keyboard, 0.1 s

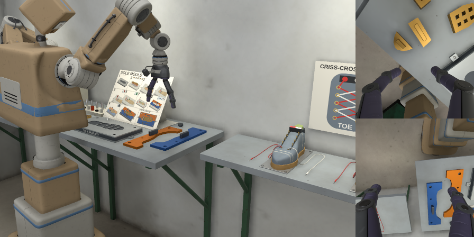R -68 338 1418, 0 100 0, -70 0 72, 126, tips 0 -74 146, 0 74 147. L -658 475 1919, 0 100 0, 98 0 19, 58, tips 0 40 146, 0 -34 147. Base. Camera 593, 0 28 96, 100 0 0

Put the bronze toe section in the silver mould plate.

L> a5 f6 w3 q4 x13 thumb 0 -11 0 index 0 14 -3
